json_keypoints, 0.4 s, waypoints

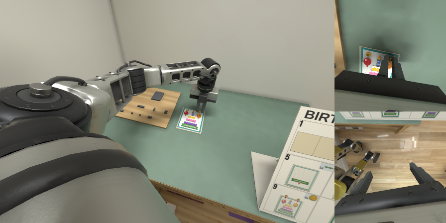R 319 -271 1037, 0 0 -100, 71 -71 0, 100. L 529 326 873, 0 0 -100, 52 -86 0, 11. Base. Head 49 44. Camera 94 62 1323, 47 55 -69, 75 -66 0
{"right": {"points": [318.4, -270.8, 1157.1, 276.5, -228.3, 1037.0, 361.2, -312.9, 1037.1]}, "left": {"points": [529.2, 325.7, 992.7, 537.4, 312.8, 872.7, 521.6, 339.0, 872.7]}, "base": [0.0, 0.0, 0.000], "head": [0.855, 0.763]}

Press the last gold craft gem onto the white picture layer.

{"left": {"points": [528.5, 326.0, 986.8, 540.6, 306.7, 866.8, 516.9, 345.7, 866.8]}, "base": [-0.1, 0.0, 0.000], "head": [0.853, 0.762]}
